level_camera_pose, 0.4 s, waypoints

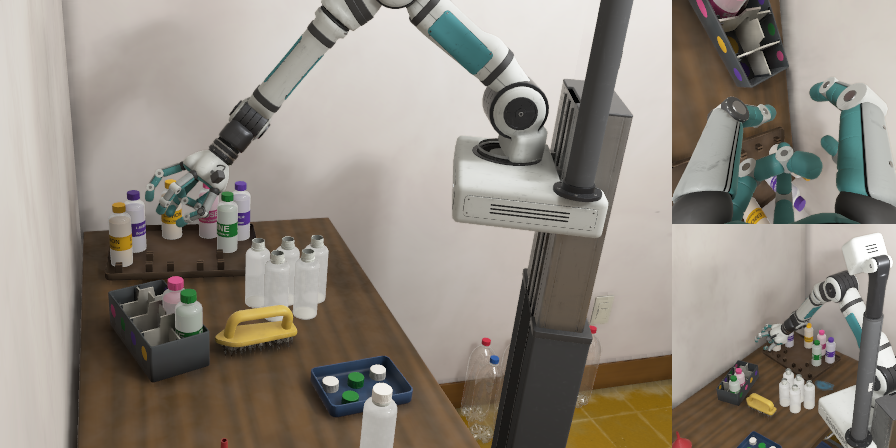R -296 649 1443, -58 73 -35, -69 -22 69, 60, tips 0 -29 147, 55 -17 147, 34 46 146, -17 23 146, 20 7 93. Base. Camera 854, 3 41 91, 100 -6 0
R426662611442573465431478569060t500500500i500500500m500500500r500500500l500500500 B500500500

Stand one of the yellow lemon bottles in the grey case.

R418662646434573481451478585061
